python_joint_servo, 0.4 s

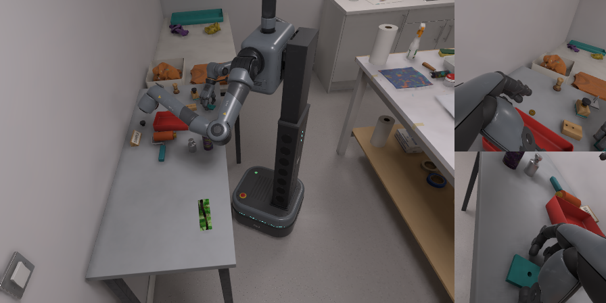R joints 23 37 -57 120 50 -61 -18, 390 32 886, 0 1 -100, 9 100 1, 30, tips 17 15 108, 27 78 109, 6 44 75, -13 40 67. L joints -6 56 14 114 102 -68 12, 483 292 1063, -19 -71 -67, -97 26 0, 96, tips 17 13 122, 29 -106 123, 6 -107 125, -18 -107 121. Torso joints 744. Base. Camera -394 1221 1873, 36 -62 -69, -89 -45 -6
right.servo_j([0.400, 0.648, -0.988, 2.098, 0.873, -1.063, -0.308])
right.gripper.move(0.030)
right.move_thumb(0.017, 0.015, 0.108)
right.move_index(0.027, 0.078, 0.109)
right.move_middle(0.006, 0.044, 0.075)
right.move_ring(-0.013, 0.040, 0.067)
left.servo_j([-0.110, 0.970, 0.236, 1.995, 1.784, -1.193, 0.210])
left.gripper.move(0.096)
left.move_thumb(0.017, 0.013, 0.122)
left.move_index(0.029, -0.106, 0.123)
left.move_middle(0.006, -0.107, 0.125)
left.move_ring(-0.018, -0.107, 0.121)
torso.move(0.744)
base.move(0.000, 0.000, 0.000)

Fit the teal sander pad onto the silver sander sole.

right.servo_j([0.397, 0.645, -0.993, 2.089, 0.868, -1.055, -0.312])
right.move_thumb(0.018, 0.015, 0.107)
right.move_index(0.027, 0.078, 0.110)
right.move_ring(-0.013, 0.040, 0.066)
left.move_index(0.029, -0.106, 0.124)
